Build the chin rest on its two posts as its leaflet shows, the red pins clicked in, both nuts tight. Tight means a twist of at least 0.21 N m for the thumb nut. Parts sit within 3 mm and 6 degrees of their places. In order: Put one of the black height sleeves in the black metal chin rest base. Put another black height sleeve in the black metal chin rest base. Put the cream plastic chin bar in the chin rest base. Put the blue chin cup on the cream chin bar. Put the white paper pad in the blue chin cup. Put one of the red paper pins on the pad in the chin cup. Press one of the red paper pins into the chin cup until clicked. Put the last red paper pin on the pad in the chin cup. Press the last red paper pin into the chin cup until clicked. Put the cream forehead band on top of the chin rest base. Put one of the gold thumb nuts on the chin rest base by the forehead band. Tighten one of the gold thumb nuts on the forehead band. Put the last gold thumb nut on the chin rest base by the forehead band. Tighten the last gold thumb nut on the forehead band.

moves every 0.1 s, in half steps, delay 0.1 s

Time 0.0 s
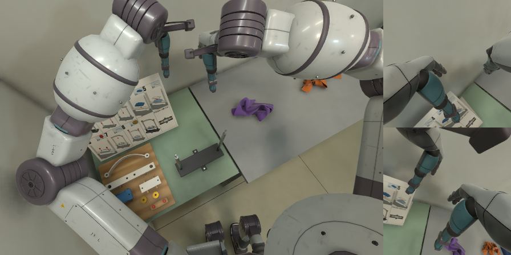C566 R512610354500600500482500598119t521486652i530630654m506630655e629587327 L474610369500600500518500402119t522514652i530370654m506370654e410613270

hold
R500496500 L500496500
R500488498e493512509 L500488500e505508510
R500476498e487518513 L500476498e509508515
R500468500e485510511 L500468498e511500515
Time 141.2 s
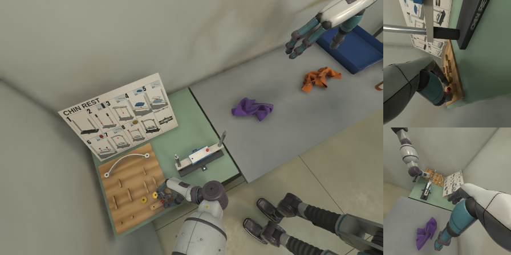C566 R595599364500600500402500478119t521486652i530630654m506630655e726580373 L466700256436560452567512427008t520463653i523422655m509446592e487619164

Lt501496500i501505500
Lt501495500i500505500
Lt501495500i500505500
Lt501495500i500505500
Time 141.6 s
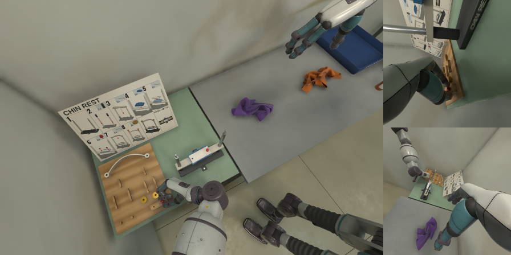C566 R595599364500600500402500478119t521486652i530630654m506630655e726580373 L466700256437560452567512427002t520459653i524428655m509446592e487619164

Lt502497500
Lt502496499i501504499
Lt502493498i501507497m500500496
hold
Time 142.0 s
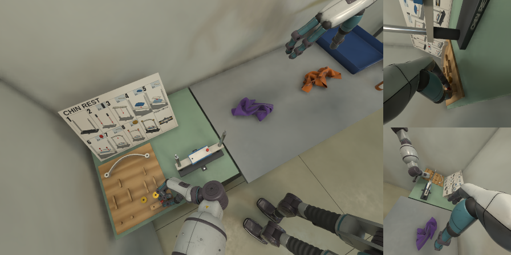C566 R595599364500600500402500478119t521486652i530630654m506630655e726580373 L466700256437560452567512427000t520458653i524430655m509446592e487619164

Lt502491498i501508498m500500496
Lm500500496
Lm500500496
Lt503492498m500500496
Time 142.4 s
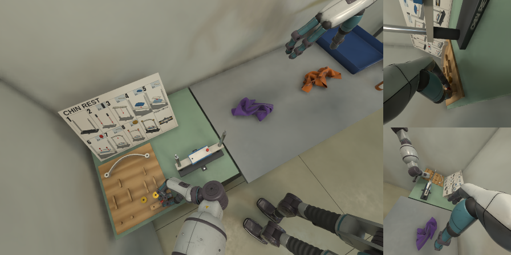C566 R595599364500600500402500478119t521486652i530630654m506630655e726580373 L466700256436560452567512427000t519457653i524430656m509445586e487619164

Lm500500496
hold
Lm500500496
hold
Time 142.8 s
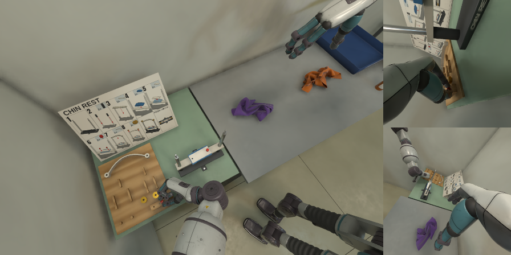C566 R595599364500600500402500478119t521486652i530630654m506630655e726580373 L466700256436560452567512427000t520457653i524430656m509445582e487619164

hold
Lm500499498
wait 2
L500480498
L500460498502500500500
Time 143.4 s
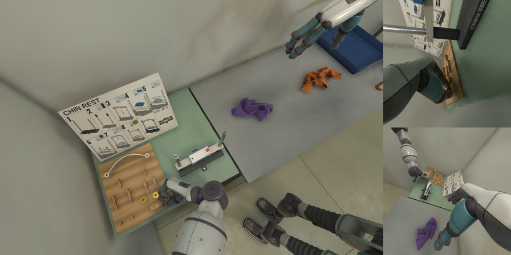C566 R595599364500600500402500478119t521486652i530630654m506630655e726580373 L466700256437560452567512427000t520457653i524430656m509444578e487619164

L506456499512494497500t502494499i501506498m500500501
L514464501522488494500t502495499i501504499m500501503e501488486
L518470500528484494500t501495499m500501504e501492486
L520476500529482491500m500501504
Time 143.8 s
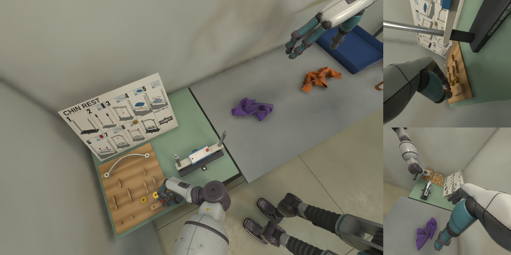C566 R595599364500600500402500478119t521486652i530630654m506630655e726580373 L468691256441567456571518433000t521458654i524430656m509445580e487616160

L522482498531482491500m500500503
L520482498531482491500
L522482498531482491500
L522482500531482491500
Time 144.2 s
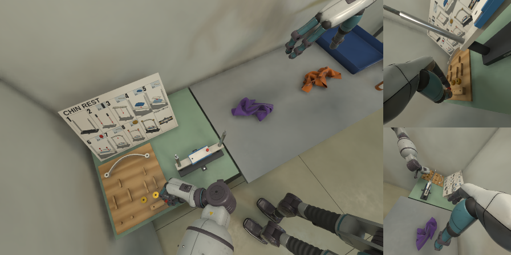C566 R595599364500600500402500478119t521486652i530630654m506630655e726580373 L473688256451580466581527448000t521458654i525430656m509445584e489617155

L522482498531482491500e506496479
L522482498531482491500
L522484498531482491500
L524486500531482489500
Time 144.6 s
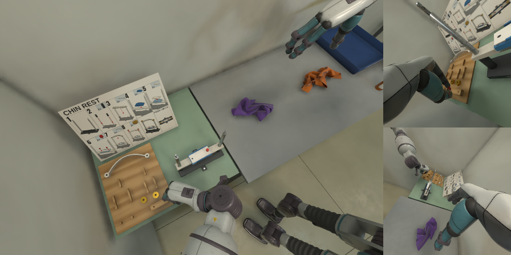C566 R595599364500600500402500478119t521486652i530630654m506630655e726580373 L478684257461590481589532467000t521458654i525430656m509445584e490617150

L524484504531482491500
L527482508531482491500
L531484513531482491500e504508496
L534484521533482491500e502510504
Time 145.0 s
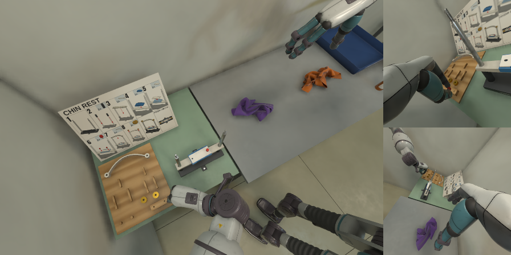C566 R595599364500600500402500478119t521486652i530630654m506630655e726580373 L484681258468595499594531487000t521458654i525430656m509445584e492618148

L536484525531484491500
L537484527531484491500
L537484527531482491500
L538486527531482489500
